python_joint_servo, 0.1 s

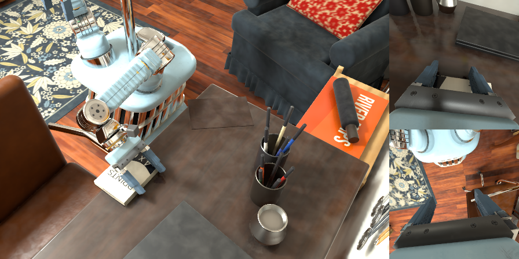R joints -60 21 -3 61 -11 115 54, 311 35 182, 0 0 -100, 0 100 0, 94. L joints 33 32 32 60 -90 85 -94, 555 629 31, -1 81 -58, 100 1 0, 74. Torso joints 236. Camera 903 993 849, -53 -35 -77, -59 81 4
right.servo_j([-1.046, 0.370, -0.061, 1.057, -0.184, 2.005, 0.934])
right.gripper.move(0.094)
left.servo_j([0.584, 0.551, 0.563, 1.042, -1.575, 1.487, -1.638])
left.gripper.move(0.074)
torso.move(0.236)

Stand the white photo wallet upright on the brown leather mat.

right.servo_j([-1.046, 0.370, -0.061, 1.055, -0.184, 2.005, 0.934])
left.servo_j([0.570, 0.540, 0.561, 1.074, -1.567, 1.505, -1.613])
